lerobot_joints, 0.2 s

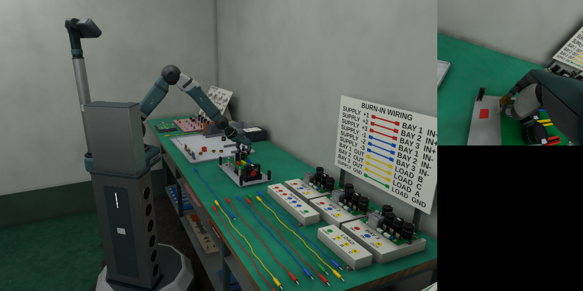R joints 64 31 111 -2 23, 336 -511 877, 24 4 -97, 14 -99 -1, 9, tips 14 31 124, 15 63 125, 7 45 63. Torso joints 581. Base. Camera -1328 -917 1527, 90 30 -33, 31 -95 -3
{"j1.pos": 64.3, "j2.pos": 31.4, "j3.pos": 111.3, "j4.pos": -1.5, "j5.pos": 22.6, "grip.pos": 9, "thumb_x.pos": 14.5, "thumb_y.pos": 30.6, "thumb_z.pos": 124.1, "index_x.pos": 15.1, "index_y.pos": 63.4, "index_z.pos": 125.3, "middle_x.pos": 6.6, "middle_y.pos": 45.1, "middle_z.pos": 62.9, "t1.pos": 581.2, "forward.pos": 0.0, "left.pos": 0.0, "turn_left.pos": 0.0}

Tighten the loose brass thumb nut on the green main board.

{"j1.pos": 64.3, "j2.pos": 31.5, "j3.pos": 111.3, "j4.pos": -2.0, "j5.pos": 22.9, "grip.pos": 0, "thumb_x.pos": 15.7, "thumb_y.pos": 36.7, "thumb_z.pos": 123.1, "index_x.pos": 16.1, "index_y.pos": 58.4, "index_z.pos": 124.3, "middle_x.pos": 6.6, "middle_y.pos": 45.2, "middle_z.pos": 63.0, "t1.pos": 581.2, "forward.pos": 0.0, "left.pos": 0.0, "turn_left.pos": 0.0}
